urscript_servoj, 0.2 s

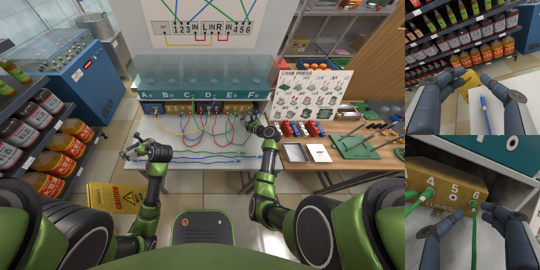R joints 17 8 99 51 -67 23, 708 -300 874, 97 -8 -21, 1 -91 42, 30, tips 0 -24 145, 12 23 147, -12 23 147. L joints -12 -11 134 -48 -85 131, 412 363 927, 0 94 -34, 91 -14 -38, 26, tips 0 22 146, 12 -21 147, -12 -21 147. Torso joints 508. Base. Head 0 55. Camera 105 -1 1503, 57 0 -82, 0 -100 0
servoj([0.2959, 0.1418, 1.7349, 0.8937, -1.1608, 0.3996]) # right
rq_move(194) # right
set_thumb([0.000, -0.024, 0.145]) # right
set_index([0.012, 0.023, 0.147]) # right
set_middle([-0.012, 0.023, 0.147]) # right
servoj([-0.2120, -0.1920, 2.3434, -0.8376, -1.4801, 2.2943]) # left
rq_move(202) # left
set_thumb([0.000, 0.022, 0.146]) # left
set_index([0.012, -0.021, 0.147]) # left
set_middle([-0.012, -0.021, 0.147]) # left
set_torso([0.508])
set_base([0.000, 0.000, 0.0000])
set_head([-0.0017, 0.9584])

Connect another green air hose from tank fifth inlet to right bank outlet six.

servoj([0.2951, 0.1371, 1.7410, 0.8927, -1.1609, 0.4013]) # right
rq_move(195) # right
set_thumb([0.000, -0.025, 0.145]) # right
set_index([0.012, 0.023, 0.146]) # right
set_middle([-0.012, 0.023, 0.146]) # right
rq_move(203) # left
set_index([0.012, -0.021, 0.146]) # left
set_middle([-0.012, -0.022, 0.146]) # left
set_base([0.000, 0.000, 0.0001])
